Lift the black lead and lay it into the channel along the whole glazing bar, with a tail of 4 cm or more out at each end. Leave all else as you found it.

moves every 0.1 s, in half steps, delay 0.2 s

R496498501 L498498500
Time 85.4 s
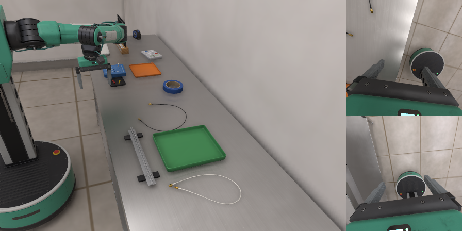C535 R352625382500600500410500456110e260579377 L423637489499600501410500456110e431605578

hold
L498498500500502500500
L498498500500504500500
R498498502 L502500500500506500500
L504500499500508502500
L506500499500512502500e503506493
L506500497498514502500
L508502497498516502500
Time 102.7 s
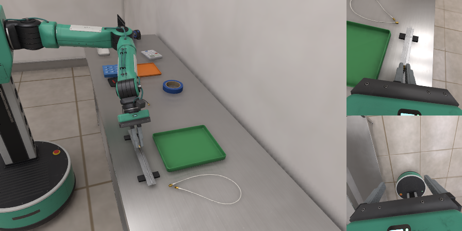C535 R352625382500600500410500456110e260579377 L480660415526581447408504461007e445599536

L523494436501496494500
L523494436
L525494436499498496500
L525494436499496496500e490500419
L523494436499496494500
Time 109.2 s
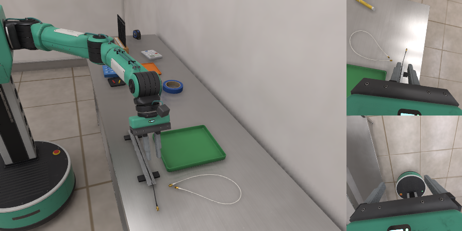C535 R352625382500600500410500456110e260579377 L494634381516590460407500463020e435591482

hold
hold
hold
hold
hold
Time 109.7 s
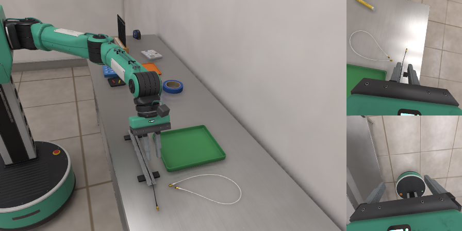C535 R352625382500600500410500456110e260579377 L494634381516590460407500463020e435591482

done
